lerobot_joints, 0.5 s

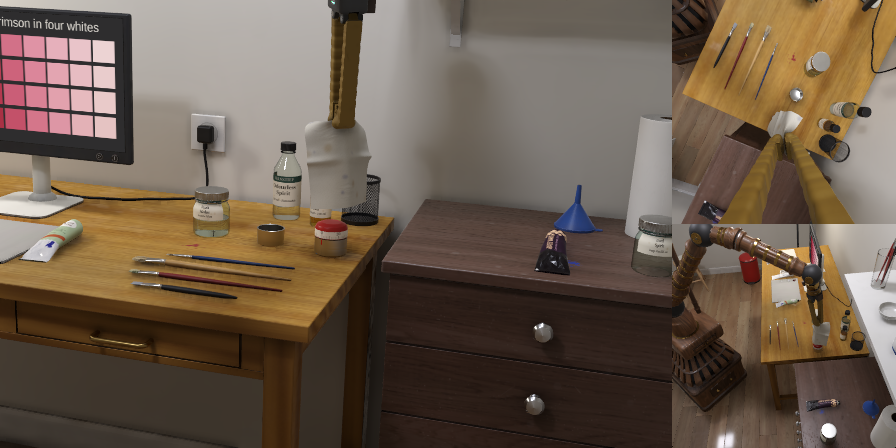R joints -23 35 76 6 63 31, 939 420 265, 7 12 -99, 18 97 13, 1. Camera 124 -919 490, 50 82 -26, 86 -51 5
{"j1.pos": -23.0, "j2.pos": 35.1, "j3.pos": 75.6, "j4.pos": 5.5, "j5.pos": 62.8, "j6.pos": 31.4, "grip.pos": 1}

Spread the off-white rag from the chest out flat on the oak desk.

{"j1.pos": -28.1, "j2.pos": 32.7, "j3.pos": 80.2, "j4.pos": 4.9, "j5.pos": 57.3, "j6.pos": 56.4, "grip.pos": 0}
